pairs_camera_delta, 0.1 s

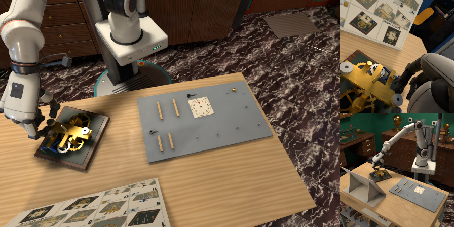R -411 35 641, -4 50 87, -24 84 -49, 15, tips 20 40 154, 29 89 157, 9 64 102, -14 59 90, -31 58 81. Base. Camera 661, 5 -49 -87

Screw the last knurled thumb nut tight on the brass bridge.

position x=+0 y=+0 z=+0 grip=-8 thumb thumb_x=-13 thumb_y=+6 thumb_z=+0 index index_x=+12 index_y=-6 index_z=+0 middle middle_x=+0 middle_y=+0 middle_z=-1 ring ring_x=+0 ring_y=+0 ring_z=+0 little little_x=+1 little_y=+0 little_z=-1 | base forward=+0 left=+0 turn_left=+0.0
